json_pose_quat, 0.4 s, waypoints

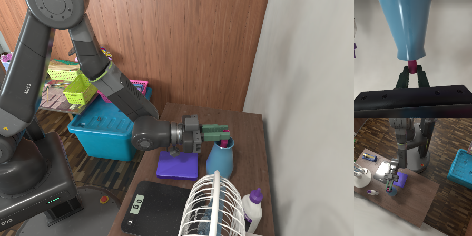R 385 552 202, 51 86 0, -86 51 0, 18. Camera 706 193 639, -65 41 -64, 53 85 -1
{"arm": {"position": [0.385, 0.552, 0.202], "rotation": [0.614, -0.351, 0.614, 0.351], "gripper": 0.018}}

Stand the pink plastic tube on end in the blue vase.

{"arm": {"position": [0.385, 0.552, 0.185], "gripper": 0.000}}
